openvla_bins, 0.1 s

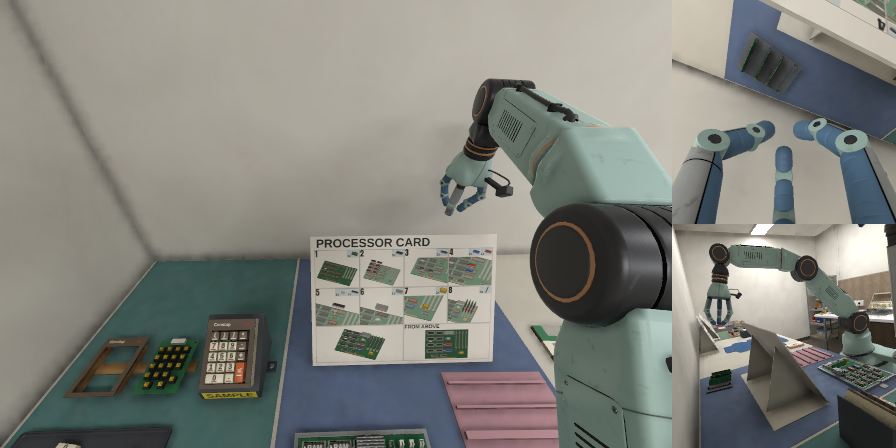R 294 -45 628, 0 68 73, -99 -8 7, 22, tips 0 -19 146, 16 10 146, -16 9 146. Base. Camera 600, 0 -83 -56

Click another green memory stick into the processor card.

130 136 145 125 126 125 39 128 128 128 128 128 128 128 128 128 128 128 128
